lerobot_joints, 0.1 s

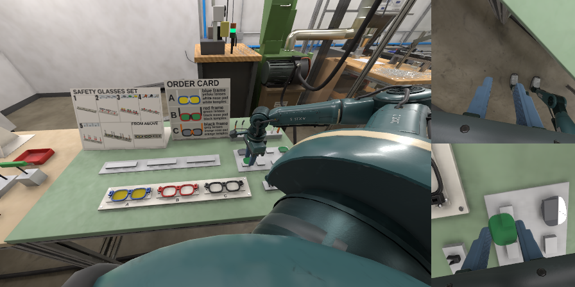R joints 51 93 -72 117 -98 69 -34, 323 -433 57, 2 2 -100, 86 -51 1, 37. L joints 94 62 -100 100 -89 83 -147, 461 324 131, 0 0 -100, -9 -100 0, 32. Torso joints 470. Base. Head -40 42. Camera 94 -53 525, 57 -47 -67, -64 -77 0
{"right_j1.pos": 50.5, "right_j2.pos": 92.9, "right_j3.pos": -71.6, "right_j4.pos": 116.7, "right_j5.pos": -97.5, "right_j6.pos": 69.2, "right_j7.pos": -34.4, "right_grip.pos": 33, "left_j1.pos": 94.0, "left_j2.pos": 61.9, "left_j3.pos": -99.8, "left_j4.pos": 100.2, "left_j5.pos": -89.2, "left_j6.pos": 83.1, "left_j7.pos": -147.0, "left_grip.pos": 29, "t1.pos": 470.4, "forward.pos": 0.0, "left.pos": 0.0, "turn_left.pos": 0.0, "pan.pos": -39.6, "tilt.pos": 42.0}

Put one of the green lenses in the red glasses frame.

{"right_j1.pos": 51.6, "right_j2.pos": 86.0, "right_j3.pos": -69.2, "right_j4.pos": 120.5, "right_j5.pos": -100.8, "right_j6.pos": 74.9, "right_j7.pos": -23.9, "right_grip.pos": 26, "left_j1.pos": 94.0, "left_j2.pos": 61.9, "left_j3.pos": -99.8, "left_j4.pos": 100.2, "left_j5.pos": -89.2, "left_j6.pos": 83.1, "left_j7.pos": -147.0, "left_grip.pos": 29, "t1.pos": 470.3, "forward.pos": 0.1, "left.pos": 0.0, "turn_left.pos": 0.0, "pan.pos": -39.6, "tilt.pos": 42.0}
